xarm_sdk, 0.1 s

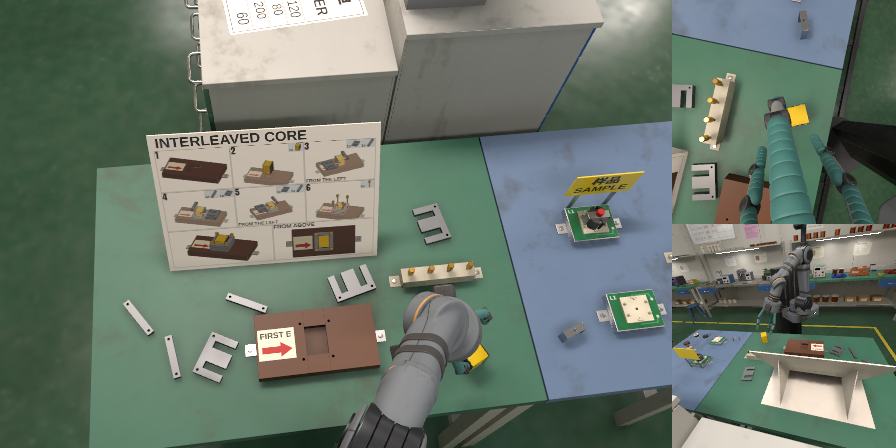R 206 -375 907, -14 -38 -92, -97 -14 20, 88. Base. Camera 211 92 2088, 23 -38 -89, -79 -61 5
arm.set_servo_cartesian([205.5, -374.7, 906.8, 167.5, -20.2, -77.4])
arm.set_gripper_position(585)
base.move(0.0, 0.0, 0.0)

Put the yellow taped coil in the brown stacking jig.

arm.set_servo_cartesian([183.6, -391.4, 907.2, 167.5, -20.2, -77.5])
